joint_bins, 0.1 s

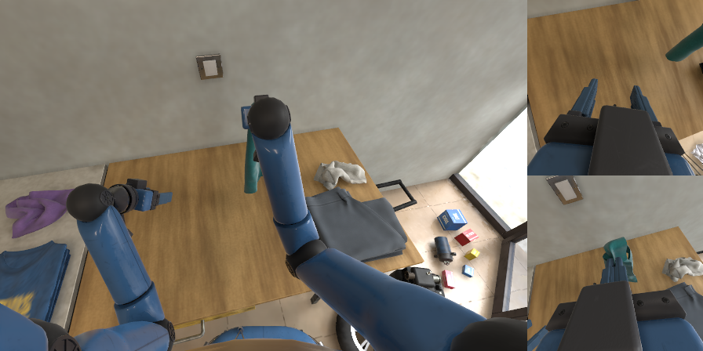R joints -29 35 117 -18 -98 10, 630 12 1222, 81 9 -58, 12 -99 0, 4. L joints 25 4 135 23 -106 -24, 487 310 1046, 60 -14 -79, -22 -98 0, 61. Torso joints 701. Base. Head 0 52. Camera 106 0 1620, 62 0 -78, 0 -100 0

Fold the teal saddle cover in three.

128 127 128 128 129 128 14 128 127 127 128 129 128 167 136 128 128 128 128 128
